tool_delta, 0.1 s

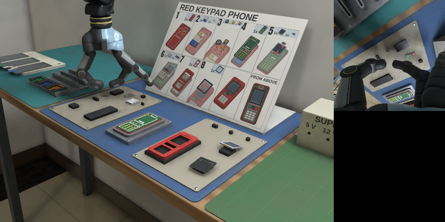R -168 358 954, 4 100 0, 97 -3 24, 14, tips 0 -20 158, 30 124 157, 0 17 160, -30 125 157. Camera 398, 1 41 91, 100 -3 0

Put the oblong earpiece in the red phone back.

R513496510499500515501t500500500i500500499m500501500r500500500
